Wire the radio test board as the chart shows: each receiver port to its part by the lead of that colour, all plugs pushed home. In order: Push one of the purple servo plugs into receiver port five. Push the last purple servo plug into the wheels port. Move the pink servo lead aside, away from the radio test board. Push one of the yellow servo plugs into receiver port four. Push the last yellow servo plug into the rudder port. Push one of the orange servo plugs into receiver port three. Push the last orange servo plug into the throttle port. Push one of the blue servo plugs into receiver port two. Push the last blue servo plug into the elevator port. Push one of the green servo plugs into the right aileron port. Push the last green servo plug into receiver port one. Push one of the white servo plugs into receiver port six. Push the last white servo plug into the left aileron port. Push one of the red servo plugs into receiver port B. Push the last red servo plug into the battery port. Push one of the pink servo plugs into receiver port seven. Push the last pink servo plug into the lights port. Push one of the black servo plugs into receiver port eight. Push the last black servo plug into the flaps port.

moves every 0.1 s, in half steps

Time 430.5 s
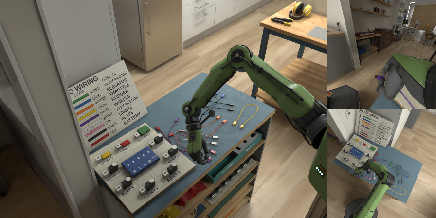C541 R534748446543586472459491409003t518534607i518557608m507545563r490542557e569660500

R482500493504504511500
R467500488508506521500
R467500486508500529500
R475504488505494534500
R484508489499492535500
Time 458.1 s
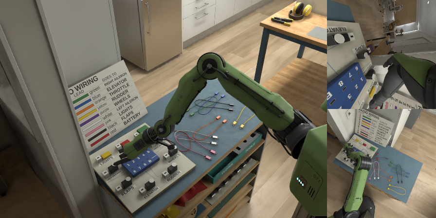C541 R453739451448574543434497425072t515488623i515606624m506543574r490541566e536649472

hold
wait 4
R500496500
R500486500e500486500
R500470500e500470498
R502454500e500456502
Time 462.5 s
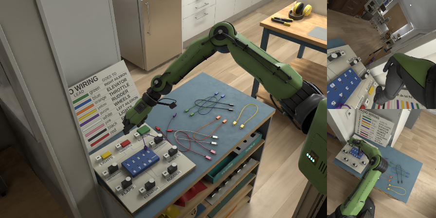C541 R461716464466593509437484424028t516517608i516575608m506543574r490541566e550634493

R530522561470504479500t501510499i501488500
R535522565469506477500t501510499i501490500
R538524570473510475500i501494500
R541526574476512472500i500497499
R541528576480516471500t500499500i500498499
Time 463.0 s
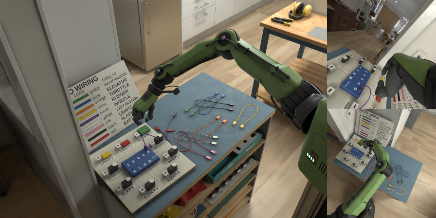C541 R471723481485598485428479434008t517530606i518563608m506543574r490541566e556645499

R542526577484520470500t500500498i501492496m500501498r500500499
R542528579488522472500t500502500i500499500m500501500r500500501
R542526579491524473500t500503499i500498499r500499500
R544526577493528475500t501508498i501495498m500500499r500500498
R541526576495530474500t500501500i500500501m500500501r499500500
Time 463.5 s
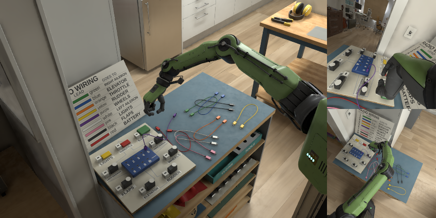C541 R483729500504597474412491453003t518533605i519558606m506544573r490540565e558651501

R543526575497530476500i499503502r500500501
R541526576498532478500t500497502i499505502
R541526574500532482500
R540528572501534484500
R538530570504536487500
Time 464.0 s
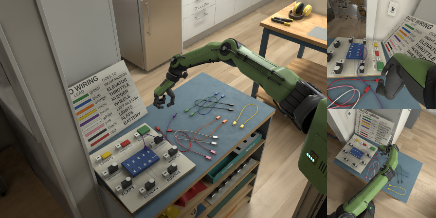C541 R494736519513594470402507480005t518532606i518561608m506544574r490540566e561656503

R537534566506536489500
R534544561508536490500
R531550553511536494500
R526560542514534497500
R523564532516532499500
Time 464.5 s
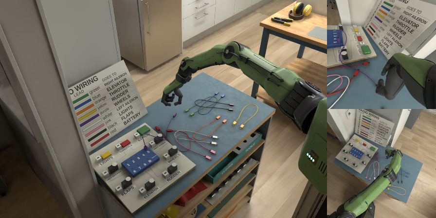C541 R502746533511595471401514509005t518532606i518561608m506544574r490540566e566660506

R517558523518528500500
R511546516516522501500
R505526507513512502500
R500510502
hold
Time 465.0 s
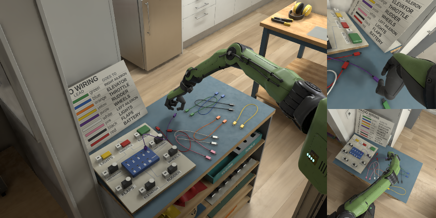C541 R505758538506598482405511529005t518532606i518561608m506544574r490540566e569662506

R500500500500500500500
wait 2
R497510493504502501500
R493520487509506504500
R493526483513508506500
R493526487516508507500
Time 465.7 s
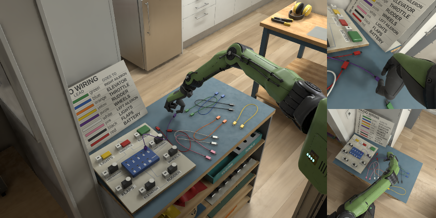C541 R504761537504599486406508532005t518532606i518561608m506544574r490540566e569662507

R497522493518510509500
R500518498518510511500
R502514500514508511500
R502512498512504510500
R502508498
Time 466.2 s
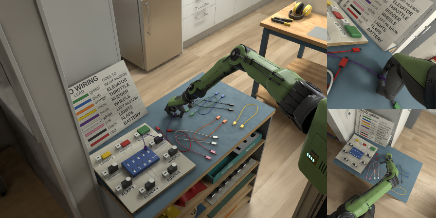C541 R503766536495600500408495540005t518532606i518561608m506544574r490540566e574666508

hold
hold
hold
hold
Rt500504500i501496500
Rt500505500i501495500
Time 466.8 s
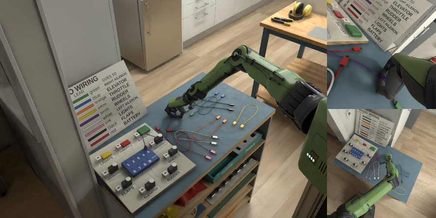C541 R504767536494600502409493540004t518533606i518561608m506544574r490540566e575666508

Ri500495500
Ri500495500
Rt500498499i500499499
Rt500500498i501497498m500500498r500500498
R500494500495498495500t500502498m500500497r500500497
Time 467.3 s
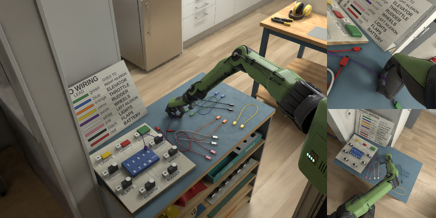C541 R504767536494600502408494540000t518535606i519556607m506544573r490540565e575666508

R500488500488496490500t500504498i500496498m500500497
R498480500481492487500m500500497r500500497
R498474500477488488500m500500497r500500497
R498466500476486490500m500500497
R500466500478486494500m500500497r500500497
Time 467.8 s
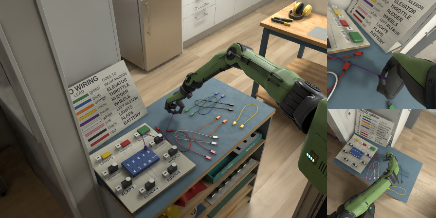C541 R503761536503599486406507532000t517536605i519555607m506544569r490540561e569662507

R500476500485492497500m500500497
hold
Rm500500497r500501498
hold
hold
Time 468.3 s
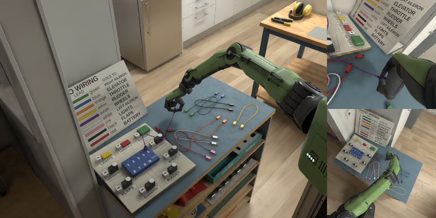C541 R504758535505598480405511529000t517536605i519555607m506544564r490541557e569662506

Rm500501499r500501499
R500498500
R500492500e500492500
R500476500e500478500
R502460498e500462500
R502446498e498452500
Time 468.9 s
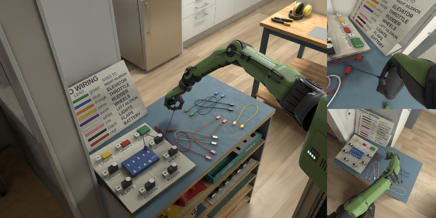C541 R503754536505598480405511528000t517536605i519555607m506545563r490542557e569658506

R502438498e496450499
R502442498e498452498
R504448497e500454500
R504450497e500454500
R504450497e500454500
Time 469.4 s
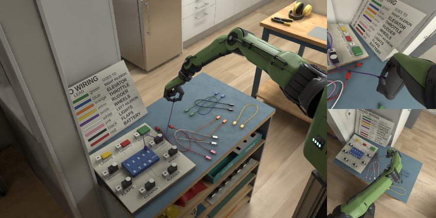C541 R503740536506598479405511528000t517536605i519555607m506545563r490542557e568645506

R504454497e502454500
R504468497e504462501
hold
hold
hold
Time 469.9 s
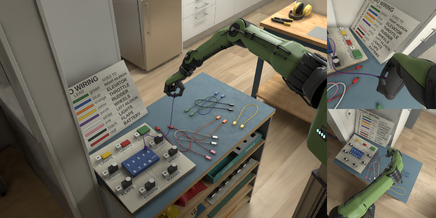C541 R504734535505598480405511529000t517536605i519555607m506545563r490542557e569637506

R498498500
hold
B499500501
B495500508
B486500520
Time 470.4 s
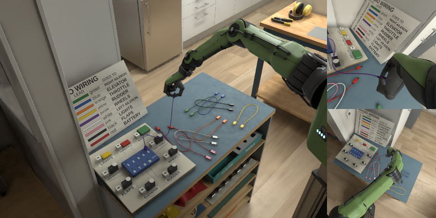C541 R503734535505598480405511528000t517536605i519555607m506545563r490542557e569637506

B476499535
R502498498 B467499547
B460498558
R502498498 B454497566
R500498498500498500500 B449496575
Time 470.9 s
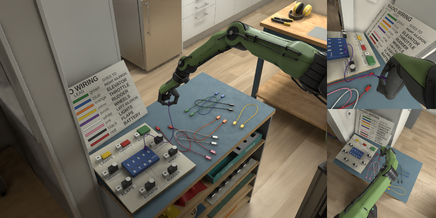C541 R496734517508598481401511511000t517536605i519555607m506545563r490542557e565637501

B446496577
B445496578
B445496577
B448496574
B452497568
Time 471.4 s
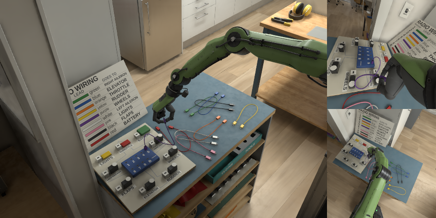C541 R492733488514598484402511482000t517536605i519555607m506545563r490542557e563637491

B459497559
B466498549
R498500500 B474499537
B483499522
R500502502 B493499510
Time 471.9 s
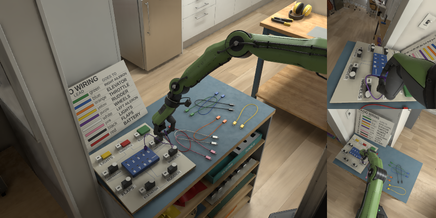C541 R494733471516598487406511467000t517536605i519555607m506545563r490542557e563637486

R500502502
hold
hold
hold
hold
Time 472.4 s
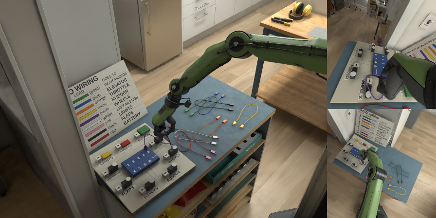C541 R494734471516598487406511467000t517536605i519555607m506545563r490542557e563638486

hold
hold
R514500487499488496500 B500500500
R526502477498476492500
R530502474503468493500t501503499i501496498r500501500
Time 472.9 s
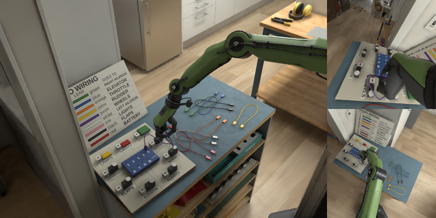C541 R496734469519597488410513459000t517536605i519555607m506545563r490542557e563637486

R524502479507466497500
R521502480510464500500
R517504480511462504500
R515506483511464506500
R511510484512466510500
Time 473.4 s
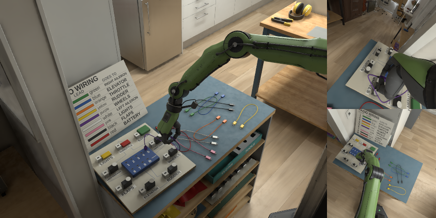C541 R501735465520598503427517434000t518536605i519555607m506545563r490543557e561635482

R509512482512468512500
R508516480513468514500
R506518480514470518500
R504520481516472519500
R503520483516474521500
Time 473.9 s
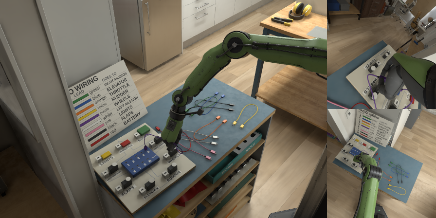C541 R502739460504598518445517418000t518536605i519555607m506545563r490543557e559634480

R503518483517476523500
R503516483517478525500
R503514485519478525500
R504512489519480527500
R504508491519482527500
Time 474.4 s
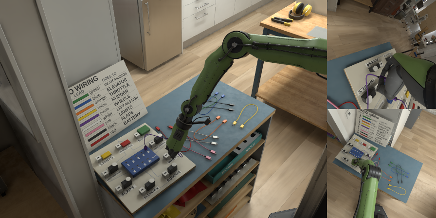C541 R502743457478592533458521412000t518536605i519555607m506545563r490543557e559633479

R506504491521484526500
R509500492523486526500
R511496494523486526500
R513492495523488526500
R516486497525488526500
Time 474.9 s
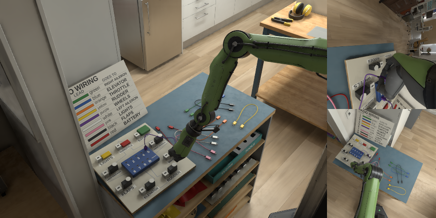C541 R503743456455578544463529412000t518536605i519555607m506545563r490543557e560635482

R518482500527490525500
R522478500529492523500
R525474501529492523500
R525472501529494521500
R527476501528496519500
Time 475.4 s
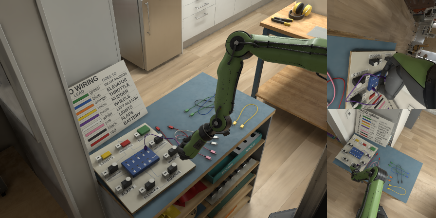C541 R508736457436551557462544419000t518536606i519555607m506545563r490543557e564639488

R524480499527498515500
R522486496526498509500
R515490491525498505500
R512494489527498501500
R512498489528498497500
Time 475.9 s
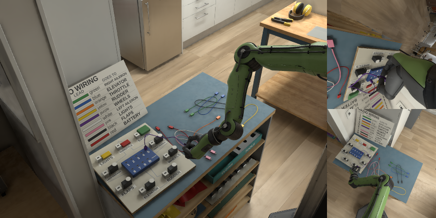C541 R513732456432532566460559430000t518536606i519555607m506545563r490543557e576659496

R510500490527498495500
R510504490529496490500
R508506490532494488500
R508506490534494485500
R509508492533494483500
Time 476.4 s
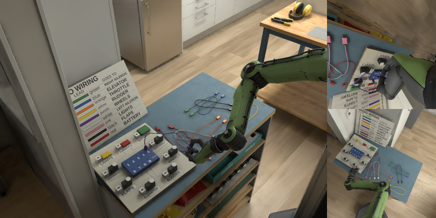C541 R515733453432520571469579447000t518536606i519555607m506545563r490543557e584676491

R509508492531492482500
R509510494531492480500
R509510494530490478500
R507510493528490476500
R507510495526490477500
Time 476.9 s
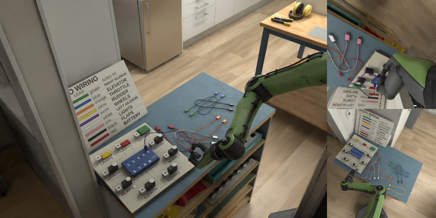C541 R517735452430515570487593467000t518536606i519555607m506545563r490543557e587687483

R507510495526490477500
R507512497526488475500
R505512495526488475500
R506512497523488473500
R506510497522488475500
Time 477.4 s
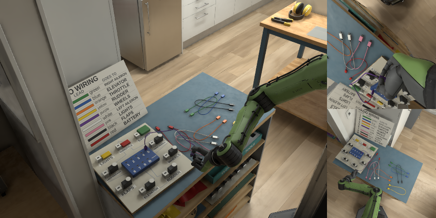C541 R519739450426516566513599491000t518536606i519555607m506545563r490543557e588693476

R504506497513492483500
hold
hold
hold
R502504500508496490500
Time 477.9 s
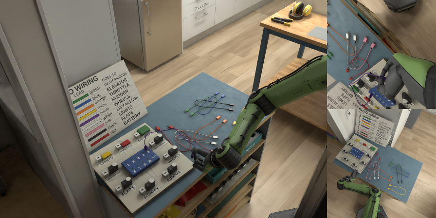C541 R519740450425518564521598497000t518536606i519555607m506545563r490543557e589694474

R502508500518490478500
R504512497521486471500
R505514495521486470500
R505512495519486470500
R504512497517484470500
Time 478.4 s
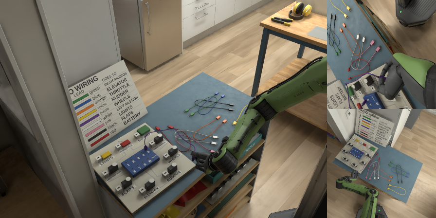C541 R520743449423526559542589516000t518536606i519555607m506545563r490543557e589697468

R504512497517484470500
R504512499517486470500
R502512500515486471500
R504512499514484469500
R504512497514484469500
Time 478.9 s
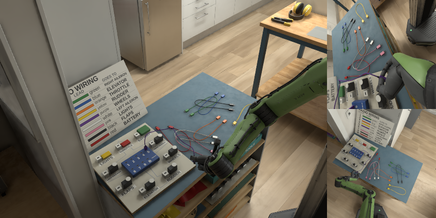C541 R521747449424539553561572535000t518536606i519555607m506545563r490543557e588698463

R504512499512484467500
R502514500512484469500
R504514499510484467500
R504514497510484467500
R504516497508484468500
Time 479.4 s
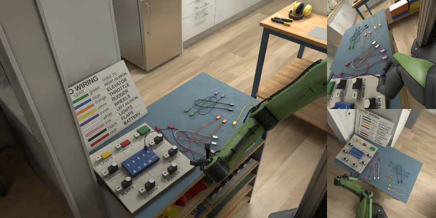C541 R522750448430553547571550549000t518536606i519555607m506545563r490543557e587699458

R504518497508484468500
R504520499506484468500
R504526497504486469500
R506530497503490473500
R506520497501494484500
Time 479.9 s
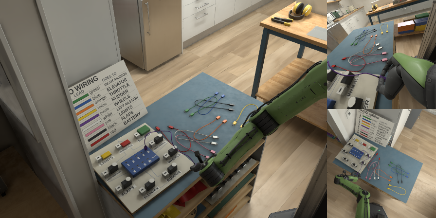C541 R523757447441569542575526561000t518536606i519555607m506545563r490543557e586699452

R502508498
hold
hold
hold
R498508500504504487500
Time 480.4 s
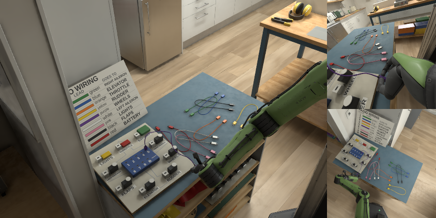C541 R523759447444572541575523563000t518536606i519555607m506545563r490543557e586700451

R498516500505510475500
R500518498504510471500
R502518498501508475500
R502516500499504486500
R502514500
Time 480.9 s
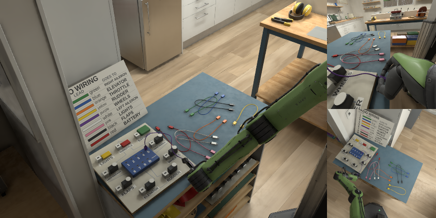C541 R524763447462580546582506558000t518536606i519555607m506545563r490543557e580696439

R502508500498500500500
hold
hold
hold
R500500500t501503499i500497499
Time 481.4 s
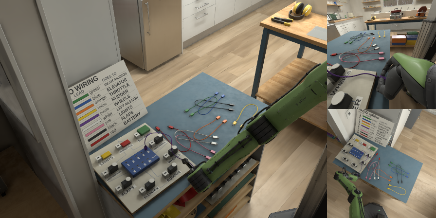C541 R524764447462581545582506558000t518536606i519555607m506545563r490543557e580696439

Rt500501500i500499500
Rt500499500i500501500
Rt500498500i500502500
Rt500496500i500504500
Rt500495500i500504500
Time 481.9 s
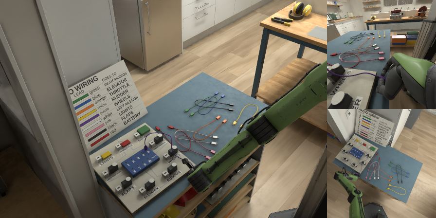C541 R524764447462581545582507558003t518534606i519557608m506545563r490543557e580696439

Rt500495501i499507500m500499505r500498504
Rt500497500m500500506r500499505
Ri499504500m500500506r500499505
Rm500500506r500499505
R500498500m500499505r500499504
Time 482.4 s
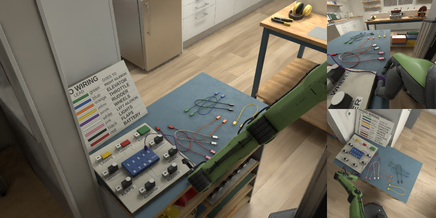C541 R524764447462581545582507558011t518529606i518565608m506544570r490541563e580696439

R500494500r500499503
R500488500502500500500
R505482495r500500501
R509480486502500500500
R516482477
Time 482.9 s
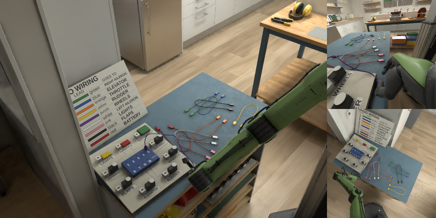C541 R524762447462580546581506558010t518529606i518565608m506543574r490540566e580696440

R521484471
R516490479
hold
R500500500
hold
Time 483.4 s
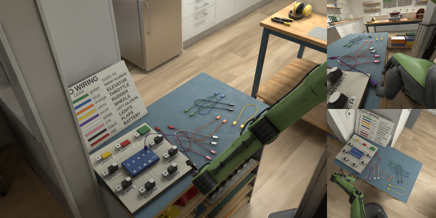C541 R528759442462580546582505558010t518529606i518565608m506543574r490540566e582697440

hold
hold
hold
hold
hold
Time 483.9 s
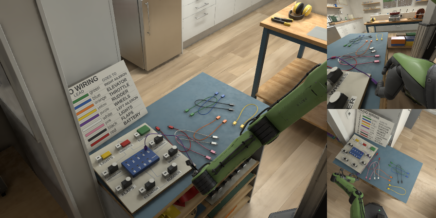C541 R527759442462580546582505558010t518529606i518565608m506543574r490540566e582697440

hold
hold
hold
hold
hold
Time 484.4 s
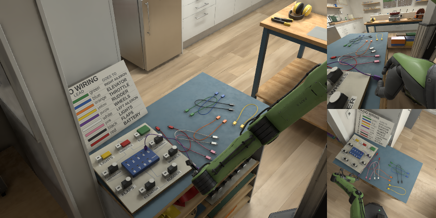C541 R527759442462580546582505558010t518529606i518565608m506543574r490540566e582697440

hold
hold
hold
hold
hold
